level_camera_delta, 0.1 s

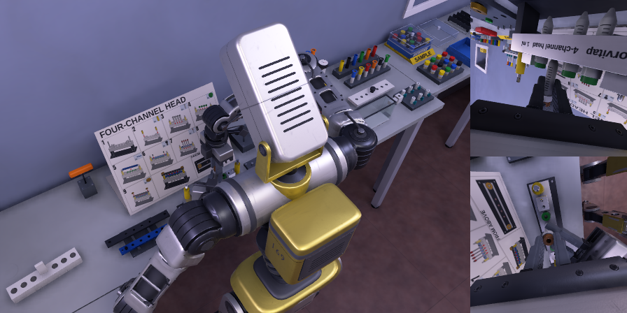R -25 1049 850, 0 100 0, 56 0 -83, 18. L -25 1086 849, 12 24 96, -99 0 12, 14. Base. Camera 1216, 2 76 65, 100 -3 0

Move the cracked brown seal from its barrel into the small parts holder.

R499484499500500500482 L499507499498500500486 B500500500
